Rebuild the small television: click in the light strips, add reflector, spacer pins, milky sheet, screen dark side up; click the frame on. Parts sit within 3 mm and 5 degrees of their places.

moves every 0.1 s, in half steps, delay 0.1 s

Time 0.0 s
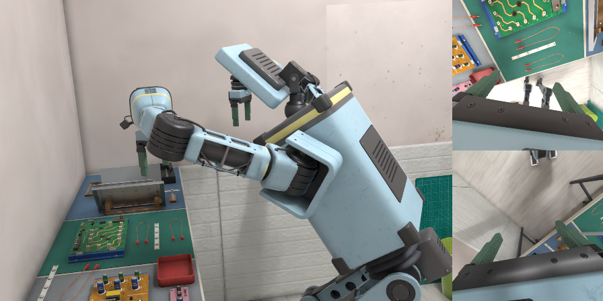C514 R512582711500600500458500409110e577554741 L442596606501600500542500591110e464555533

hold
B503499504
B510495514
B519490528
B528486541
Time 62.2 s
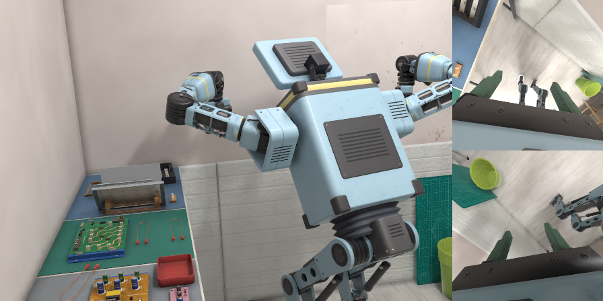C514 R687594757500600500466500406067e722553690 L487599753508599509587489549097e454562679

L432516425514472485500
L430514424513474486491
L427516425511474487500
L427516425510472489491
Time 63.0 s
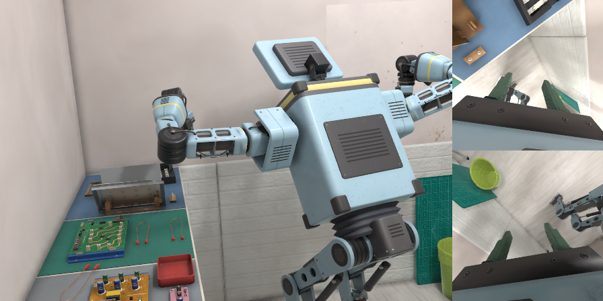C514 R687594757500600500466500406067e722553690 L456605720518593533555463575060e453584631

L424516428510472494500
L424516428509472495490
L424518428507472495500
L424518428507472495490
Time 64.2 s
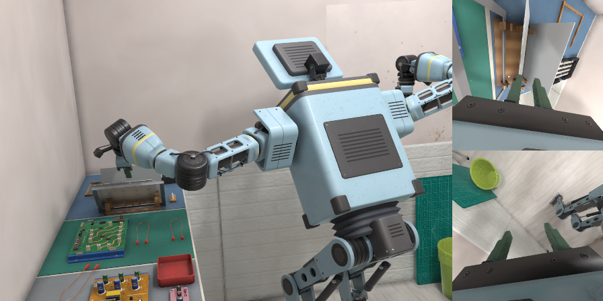C514 R687594757500600500466500406067e722553690 L404617674496582558495442581023e469597605

L482508487
L495502496
hold
hold
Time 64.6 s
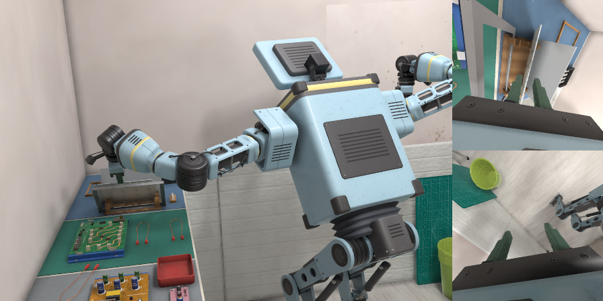C514 R687594757500600500466500406067e722553690 L399619670493580559490441580023e469598605

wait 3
L502510510500498500491
L503518517500498500490
L503522517
L500520513
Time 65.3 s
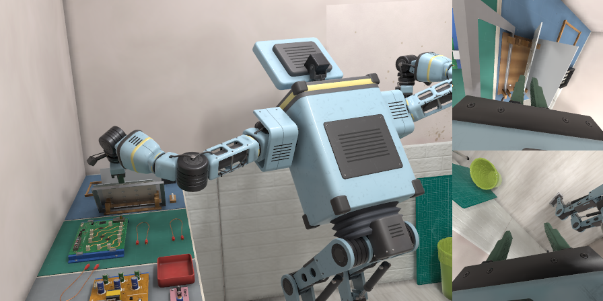C514 R687594757500600500466500406067e722553690 L399621672492580559489441580013e469598605

L500518513
L498514513
L498510508
L499504502
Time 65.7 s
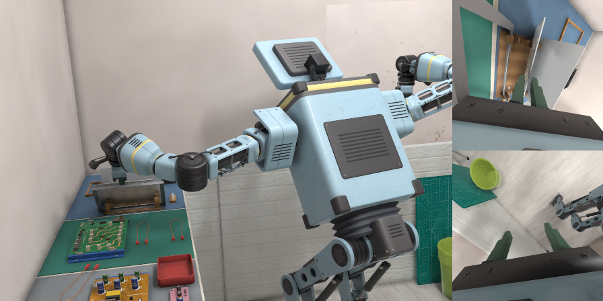C514 R687594757500600500466500406067e722553690 L399625675492580559489441580013e469598605

hold
L501498498500500500487
L500500500
hold
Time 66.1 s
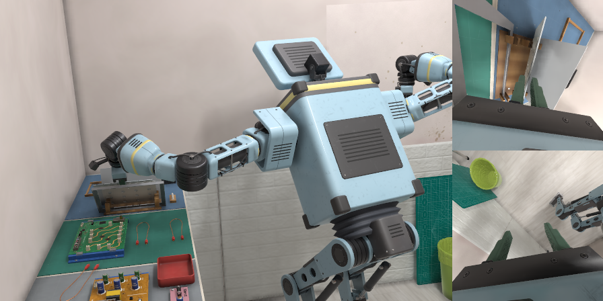C514 R687594757500600500466500406067e722553690 L399626675492580559489441580007e469598605

hold
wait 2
L501494498
L501484494
L501468485
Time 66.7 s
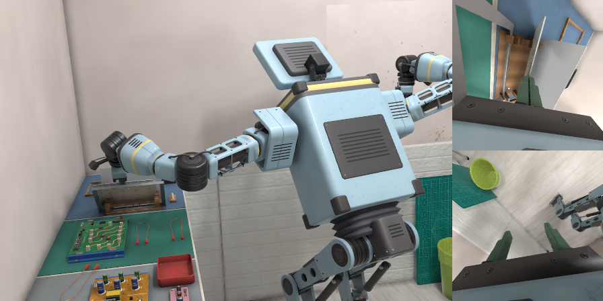C514 R687594757500600500466500406067e722553690 L399625675492580559489441580001e469598605

L504454473e504502497
L506440461
L506430450
L508426446
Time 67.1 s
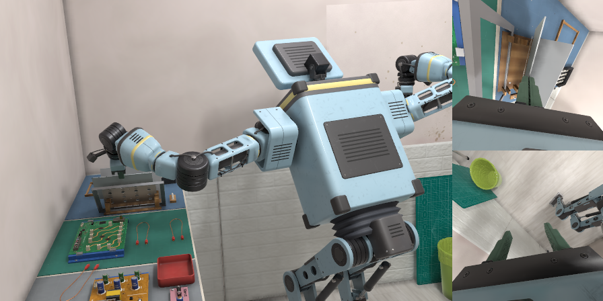C514 R687594757500600500466500406067e722553690 L400616669492580559489441580001e469598604

L509428449
L508438455e496494505
L507452461e497490501
L511470468e509480486
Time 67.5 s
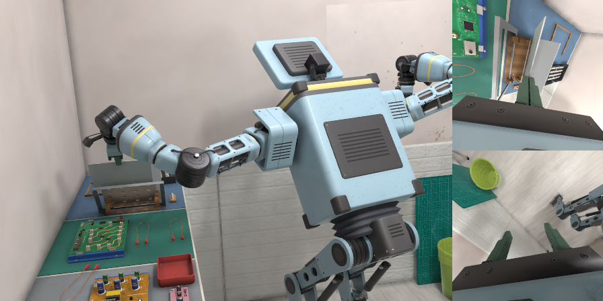C514 R687594757500600500466500406067e722553690 L402600658492581559489441580001e469595604

L518488471498500499500
L522504477
L523516484498500499500
L518520491
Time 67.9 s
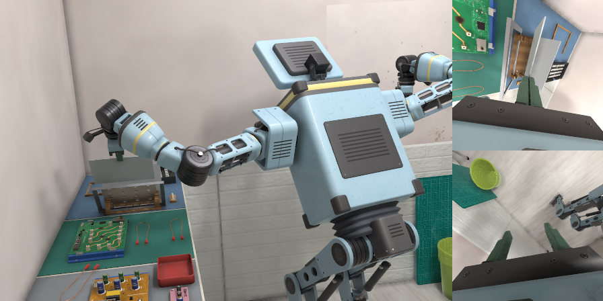C514 R687594757500600500466500406067e722553690 L405597652492581558489441580001e472593600

L512518497498500499500
L507510499
hold
L500500500
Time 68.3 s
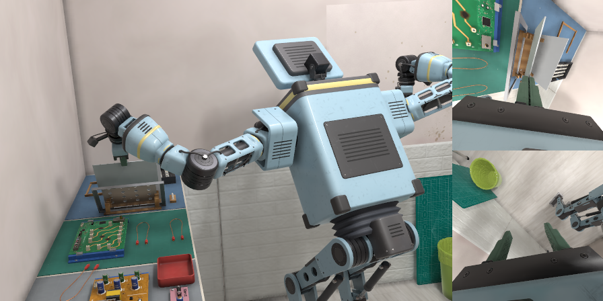C514 R687594757500600500466500406067e722553690 L408600650492582557489443581001e475595598

hold
hold
L498520514
L496540527
L494554535e502516501
